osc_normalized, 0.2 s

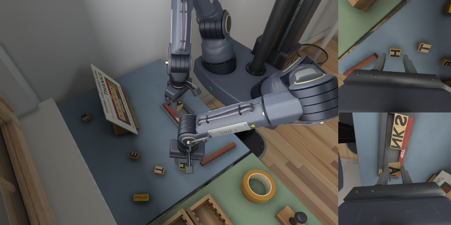R 355 -105 82, 0 0 -100, 99 13 0, 33. L 506 95 57, 0 0 -100, 67 -74 0, 48. Base. Camera 791 314 849, -40 -43 -81, -74 67 1

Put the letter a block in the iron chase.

[-0.014, 0.144, -0.032, 0.002, -0.008, -0.281, 0.99, 0.000, 0.001, -0.002, 0.000, 0.000, 0.000, 0.13, 0.000, 0.000, 0.000]
